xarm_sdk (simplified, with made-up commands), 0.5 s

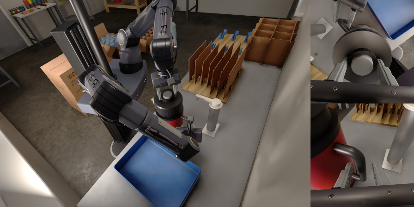R 494 -212 880, -8 82 -57, 100 9 0, 40. L 392 -176 1043, 0 0 -100, -91 -42 0, 58. Base. Camera 548 -658 1536, -29 62 -72, 95 28 -14
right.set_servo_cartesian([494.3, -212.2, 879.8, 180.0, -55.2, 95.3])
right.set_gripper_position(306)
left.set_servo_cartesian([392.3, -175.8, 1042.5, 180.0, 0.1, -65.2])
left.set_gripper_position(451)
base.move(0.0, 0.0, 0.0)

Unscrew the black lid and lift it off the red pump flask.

right.set_servo_cartesian([494.1, -212.3, 879.9, 180.1, -55.3, 95.2])
right.set_gripper_position(0)
left.set_servo_cartesian([392.5, -176.0, 1042.6, 180.0, 0.2, -65.2])
left.set_gripper_position(373)
